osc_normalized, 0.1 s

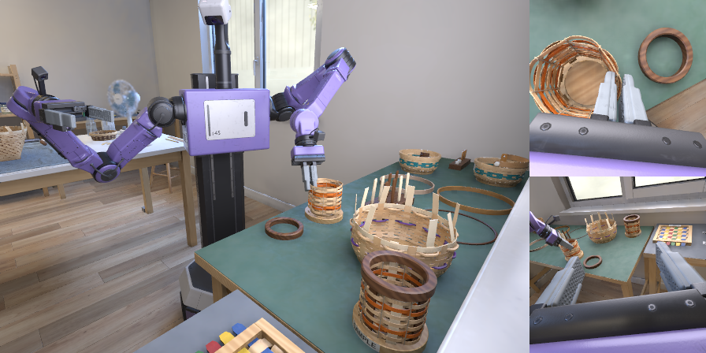R 414 -424 319, 67 73 -13, 74 -67 0, 94. L 514 134 100, 50 -13 -86, -25 -97 0, 10. Base. Camera 1213 -299 400, -88 36 -31, 38 93 0

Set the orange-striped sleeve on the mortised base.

[0.000, 0.000, 0.000, 0.000, 0.000, 0.000, -1.00, -0.002, -0.002, -0.009, 0.000, 0.000, 0.000, 0.85, 0.000, 0.000, 0.000]
